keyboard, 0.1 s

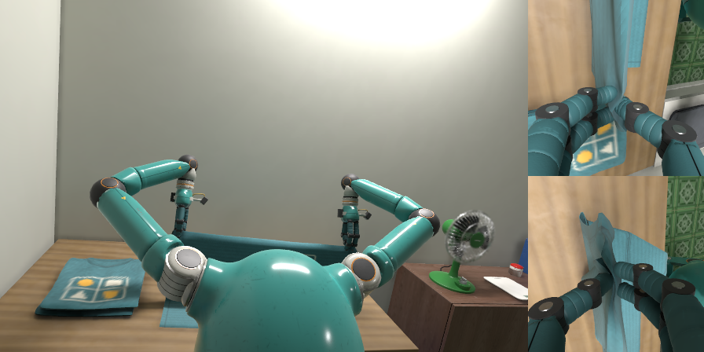R 376 433 1171, 6 94 -34, 15 -35 -93, 1, tips 0 -11 146, 12 6 147, -12 7 147. L -227 431 1074, 5 94 -35, 14 -35 -92, 0, tips 0 6 146, 12 -7 147, -12 -7 146. Base. Camera 669, 3 18 98, 99 -14 0

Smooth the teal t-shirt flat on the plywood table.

R> s1 x1 L> s1
